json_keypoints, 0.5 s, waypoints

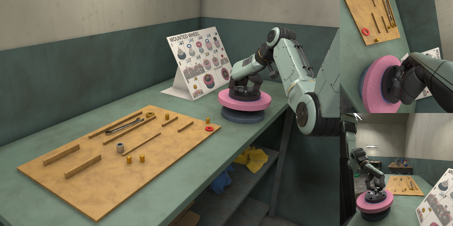R 601 -284 103, 20 -45 -87, 84 54 -9, 0, tips 21 41 129, 25 67 131, 8 53 84, -13 49 75. Base. Camera -116 556 493, 75 -52 -41, -56 -83 0
{"arm": {"points": [577.0, -229.5, 207.5, 592.6, -288.9, 103.9, 609.4, -278.1, 102.2], "thumb": [21.5, 40.7, 128.6], "index": [25.0, 66.6, 131.0], "middle": [8.4, 52.9, 83.8], "ring": [-13.2, 49.3, 74.5]}, "base": [0.0, 0.0, 0.000]}

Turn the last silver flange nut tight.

{"arm": {"points": [552.4, -248.9, 206.3, 596.9, -292.1, 102.7, 607.2, -268.1, 100.5], "thumb": [21.5, 35.4, 128.6], "index": [24.0, 72.6, 130.8], "middle": [8.3, 52.9, 84.4], "ring": [-13.2, 49.5, 75.2]}}
